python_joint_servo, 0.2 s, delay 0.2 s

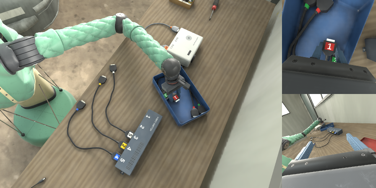R joints 51 34 -29 114 -63 58 -27, 687 -34 248, -7 100 -7, 99 6 -12, 110. L joints -43 69 60 105 -104 85 4, 529 841 26, 39 6 -92, 15 -99 -1, 39. Torso joints 457. Camera 821 482 1014, -36 19 -92, 43 90 2
right.servo_j([0.884, 0.598, -0.512, 1.996, -1.103, 1.020, -0.474])
right.gripper.move(0.110)
left.servo_j([-0.748, 1.198, 1.054, 1.837, -1.813, 1.487, 0.077])
left.gripper.move(0.039)
torso.move(0.457)

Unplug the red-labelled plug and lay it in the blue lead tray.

left.servo_j([-0.748, 1.200, 1.053, 1.838, -1.816, 1.487, 0.089])
left.gripper.move(0.056)
